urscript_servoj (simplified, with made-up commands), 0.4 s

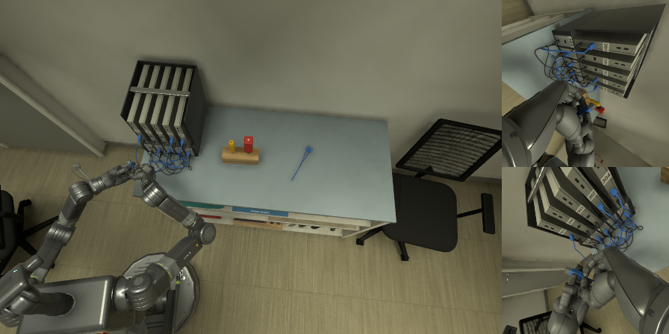R joints 56 38 -13 121 60 -89 125, 537 -166 271, 38 89 -24, 67 -45 -59, 0, tips 18 37 106, 20 52 108, 6 44 65, -9 40 59, -21 39 53. L joints 64 0 -40 98 43 -61 149, 550 -180 290, 16 -96 25, -60 10 79, 1, tips 19 -34 106, 19 -56 108, 7 -45 63, -10 -43 56, -22 -42 51. Torso joints 194. Base. Camera 83 -616 1354, 35 -5 -93, -12 -99 1
right: servoj([0.9843, 0.6714, -0.2244, 2.1110, 1.0424, -1.5604, 2.1794])
right: rq_move(255)
right: set_thumb([0.018, 0.037, 0.106])
right: set_index([0.020, 0.052, 0.108])
right: set_middle([0.006, 0.044, 0.065])
right: set_ring([-0.009, 0.040, 0.059])
right: set_little([-0.021, 0.039, 0.053])
left: servoj([1.1175, -0.0015, -0.7023, 1.7133, 0.7520, -1.0684, 2.5950])
left: rq_move(251)
left: set_thumb([0.019, -0.034, 0.106])
left: set_index([0.019, -0.056, 0.108])
left: set_middle([0.007, -0.045, 0.063])
left: set_ring([-0.010, -0.043, 0.056])
left: set_little([-0.022, -0.042, 0.051])
set_torso([0.194])
set_base([0.000, 0.000, 0.0000])

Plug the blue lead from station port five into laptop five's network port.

right: set_thumb([0.019, 0.047, 0.100])
right: set_index([0.021, 0.040, 0.101])
right: set_middle([0.007, 0.045, 0.062])
right: set_ring([-0.010, 0.042, 0.056])
right: set_little([-0.021, 0.040, 0.051])
left: servoj([1.1166, -0.0018, -0.7024, 1.7126, 0.7524, -1.0669, 2.5946])
left: rq_move(232)
left: set_thumb([0.019, -0.028, 0.107])
left: set_index([0.020, -0.062, 0.108])
left: set_middle([0.007, -0.045, 0.064])
left: set_ring([-0.010, -0.043, 0.057])
left: set_little([-0.021, -0.042, 0.051])
